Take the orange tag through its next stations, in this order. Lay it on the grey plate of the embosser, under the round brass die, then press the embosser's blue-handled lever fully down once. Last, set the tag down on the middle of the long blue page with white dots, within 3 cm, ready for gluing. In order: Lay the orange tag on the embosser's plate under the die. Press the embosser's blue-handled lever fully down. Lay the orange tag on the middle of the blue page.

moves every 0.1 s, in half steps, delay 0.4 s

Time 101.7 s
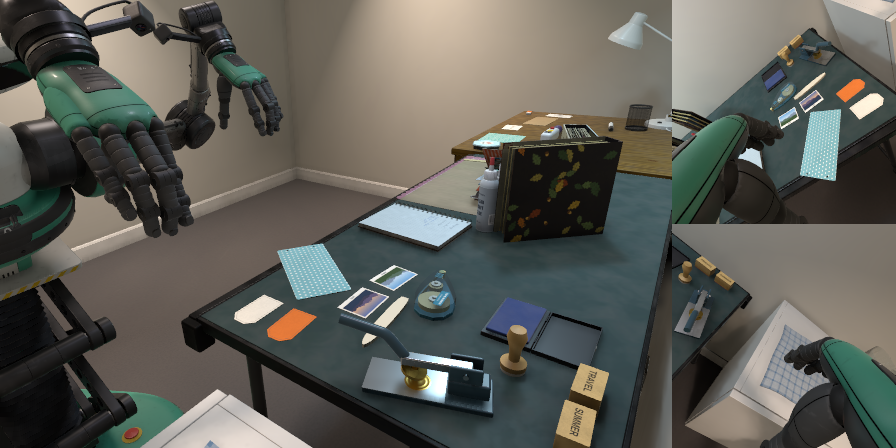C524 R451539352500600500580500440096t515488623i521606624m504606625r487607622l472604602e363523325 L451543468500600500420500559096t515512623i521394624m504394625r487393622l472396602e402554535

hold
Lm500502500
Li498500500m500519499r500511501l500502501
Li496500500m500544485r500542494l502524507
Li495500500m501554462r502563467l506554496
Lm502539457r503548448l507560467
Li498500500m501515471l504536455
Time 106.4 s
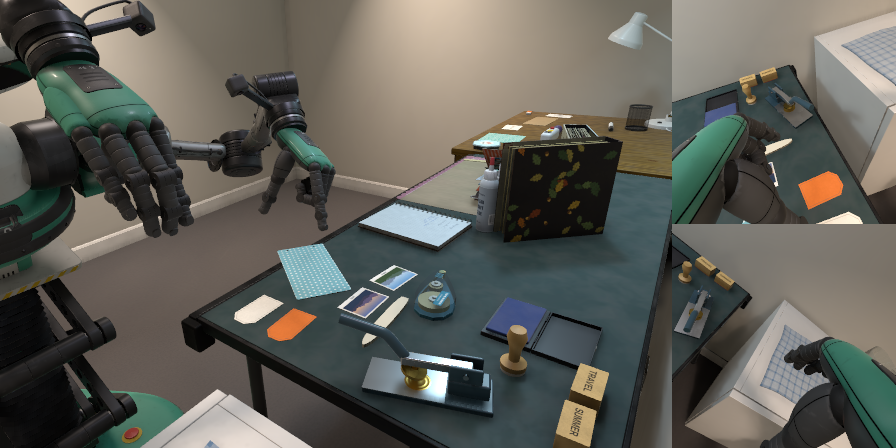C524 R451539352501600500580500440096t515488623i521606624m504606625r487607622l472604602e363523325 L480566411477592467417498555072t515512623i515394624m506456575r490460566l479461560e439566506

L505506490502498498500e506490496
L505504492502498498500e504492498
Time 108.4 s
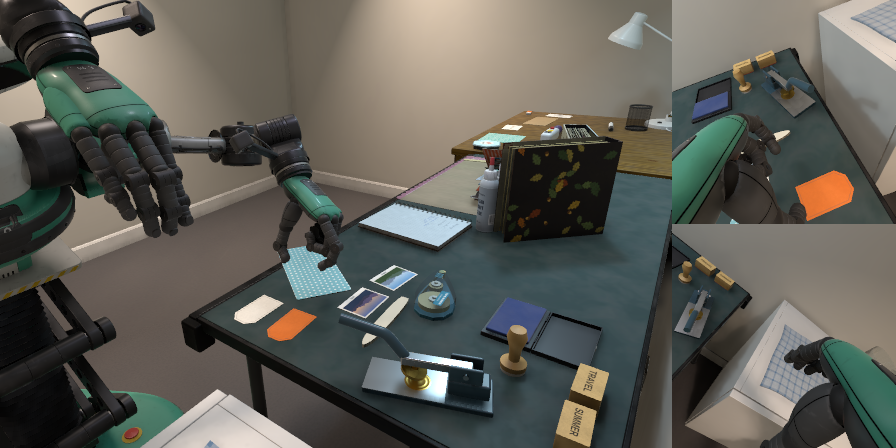C524 R451539352500600500580500440096t515488623i521606624m504606625r487607622l472604602e363523325 L484585405481594471415499552035t515488614i515420612m506456575r490460566l479461560e439562508

Lt500493499i501506499m500500497r500500497l500500498
Lt500501498i500498499m500500501r500500501l500500501
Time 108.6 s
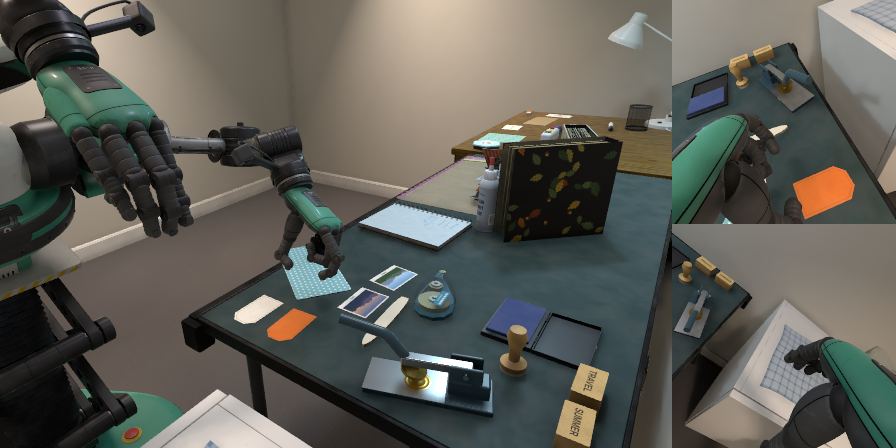C524 R451539352500600500580500440096t515488623i521606624m504606625r487607622l472604602e363523325 L484591405481594472415499552032t515486610i515421610m506456575r490460566l479461560e439563508

L498502500r500500501l500500501
L490518495i499495500m500500502
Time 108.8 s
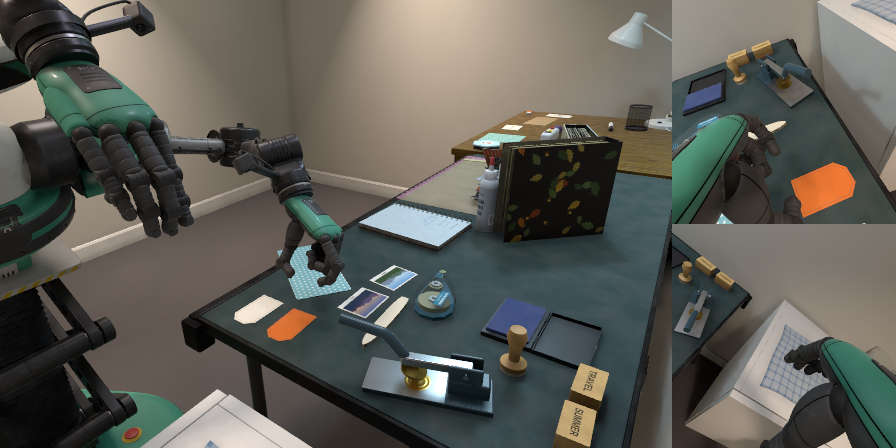C524 R451539352500600500580500440096t515488623i521606624m504606625r487607622l472604602e363523325 L484592405481594472415499552029t515484610i516423609m506456574r490460565l479461559e438563509

L481536491
L479548489
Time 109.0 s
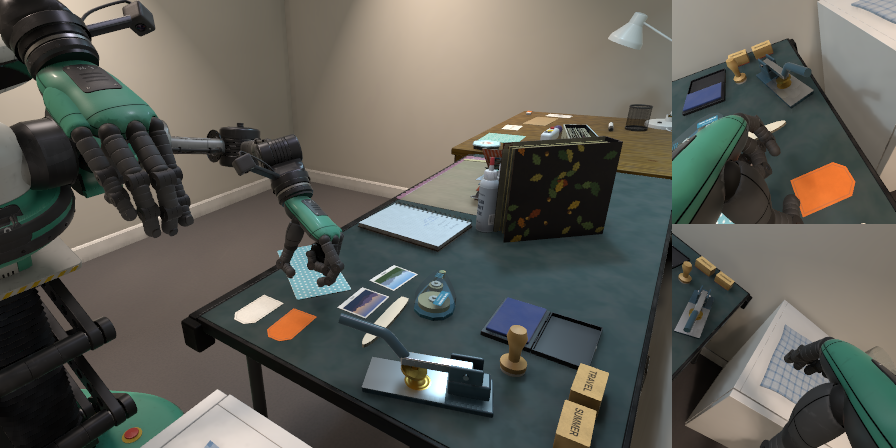C524 R451539352500600500580500440096t515488623i521606624m504606625r487607622l472604602e363523325 L484592405481594471415499552026t515482610i516425608m506456573r490460565l479461558e438563509

L485548491
L490542495
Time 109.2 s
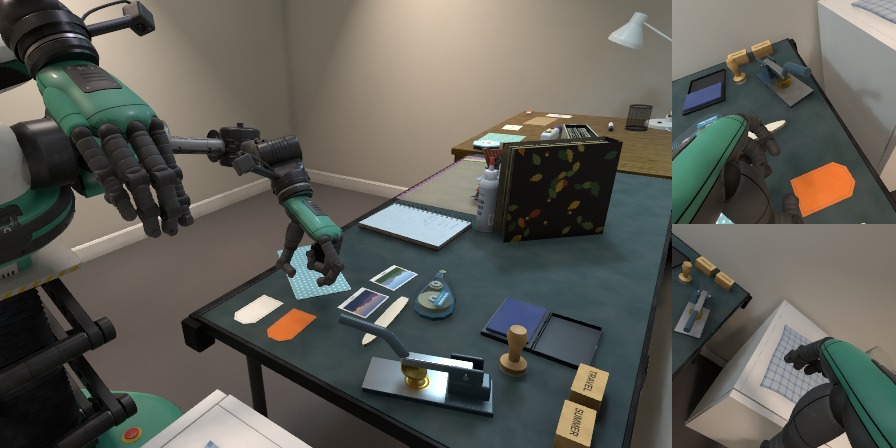C524 R451539352500600500580500440096t515488623i521606624m504606625r487607622l472604602e363523325 L484593405481594471415499552030t515484608i516422608m506456574r490460566l478461560e438564509

L494534498
L498518500
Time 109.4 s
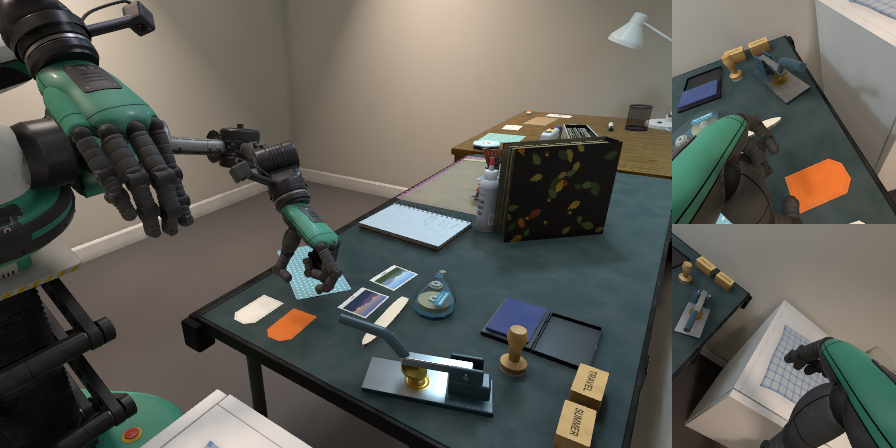C524 R451539352500600500580500440096t515488623i521606624m504606625r487607622l472604602e363523325 L482598404481594472415499552031t515485607i516421608m506456574r490460566l478461560e438565509

hold
hold
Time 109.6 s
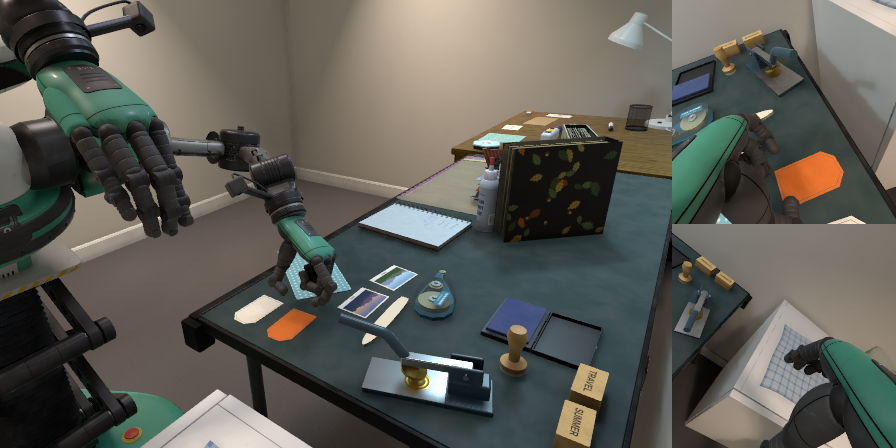C524 R451539352500600500580500440096t515488623i521606624m504606625r487607622l472604602e363523325 L481602403481594472415499552031t515485607i516421608m506456574r490460566l478461560e438566509

hold
hold
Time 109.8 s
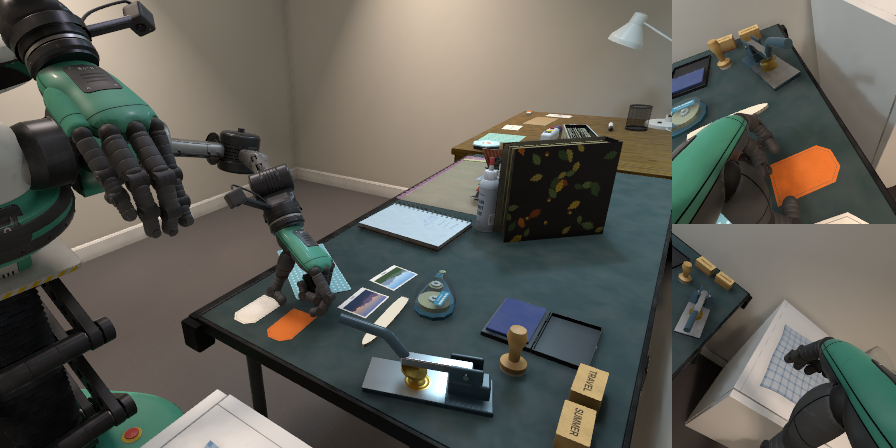C524 R451539352500600500580500440096t515488623i521606624m504606625r487607622l472604602e363523325 L480605403481594472415499552031t515485607i516421608m506456574r490460566l478461560e437566509

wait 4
L500502500
L500506500
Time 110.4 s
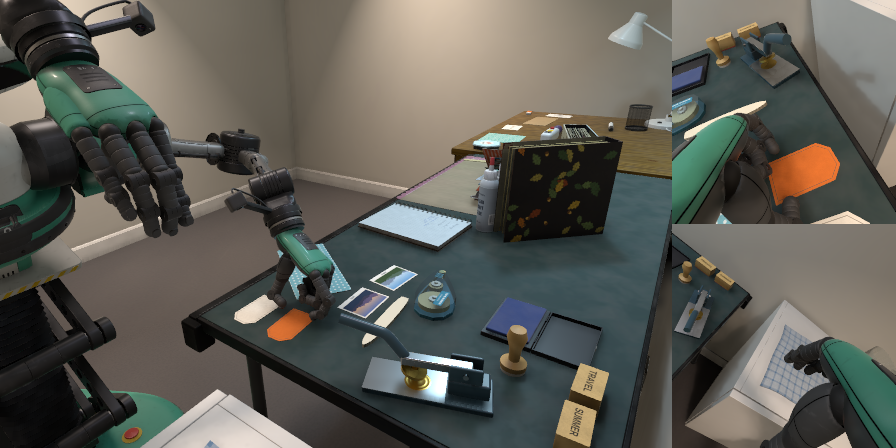C524 R451539352500600500580500440096t515488623i521606624m504606625r487607622l472604602e363523325 L480606403481594472415499552031t515485607i516421608m506456574r490460566l478461560e437567509

L498508500
L498506500
L498506500
L500506500
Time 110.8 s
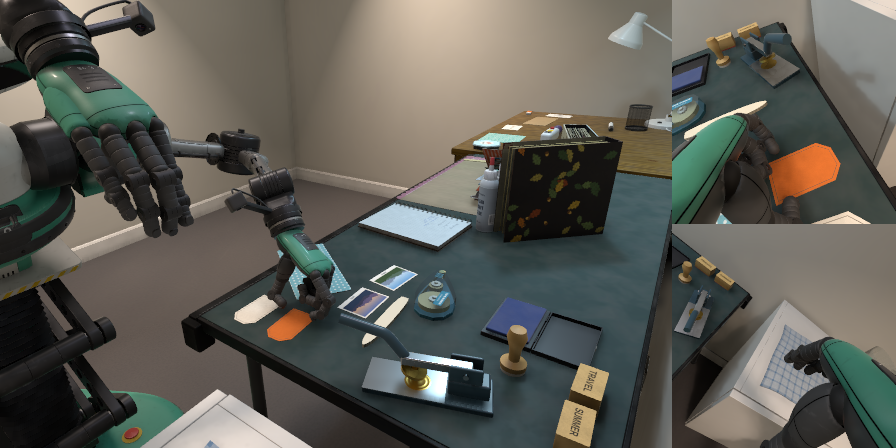C524 R451539352500600500580500440096t515488623i521606624m504606625r487607622l472604602e363523325 L480607403481594472415499552031t515485607i516421608m506456574r490460566l478461560e437567509

L500506500
L500504500
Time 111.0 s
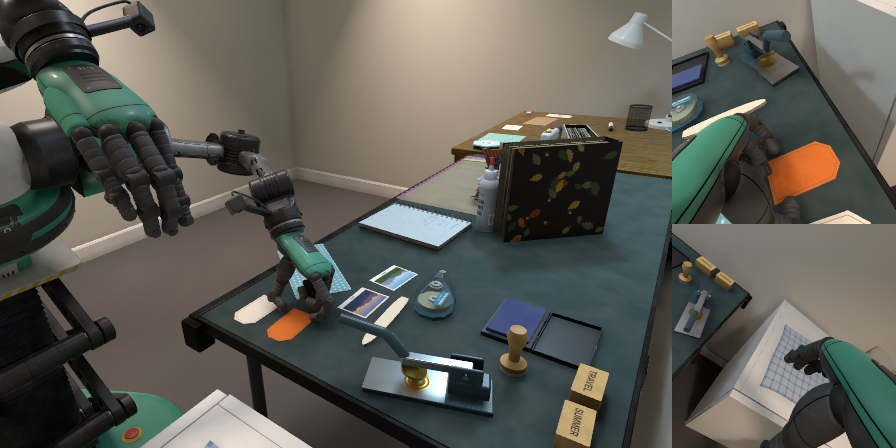C524 R451539352500600500580500440096t515488623i521606624m504606625r487607622l472604602e363523325 L480607403481594472415499552031t515485607i516421608m506456574r490460566l478461560e437567509

hold
hold
